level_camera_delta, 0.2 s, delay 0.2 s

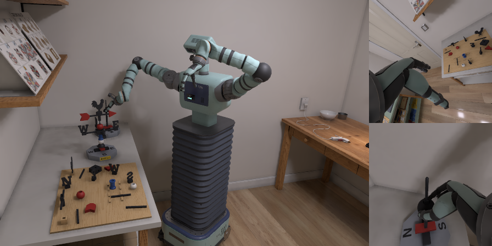R -526 627 1933, -65 75 -9, -16 -1 99, 23, tips 14 14 105, 13 61 105, 5 38 55. L 32 305 1324, 0 100 0, 63 0 78, 81, tips 13 10 103, 18 -89 104, 3 -90 105. Base. Camera 807, 1 34 94, 100 -4 0

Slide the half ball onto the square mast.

R500551500500500500485t500506500i501495499m500500500 L500500500
